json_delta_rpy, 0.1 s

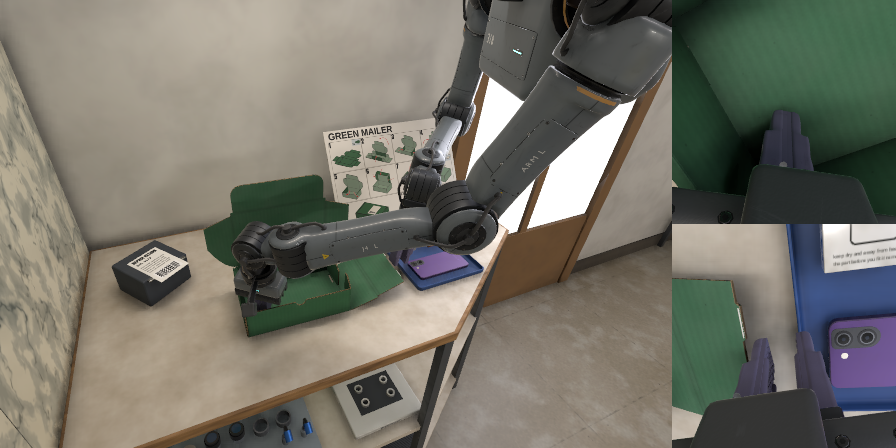R 214 -19 845, 13 -2 -99, -89 -45 -10, 20. L 526 146 817, 2 -15 -99, -97 23 -6, 0. Base. Camera 379 740 1449, 0 -83 -56, -100 -1 3

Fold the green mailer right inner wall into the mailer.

{"right": {"position": {"x": 0.2, "y": -0.2, "z": -2.0}, "rotation": {"roll": -0.3, "pitch": 0.0, "yaw": -1.0}}}
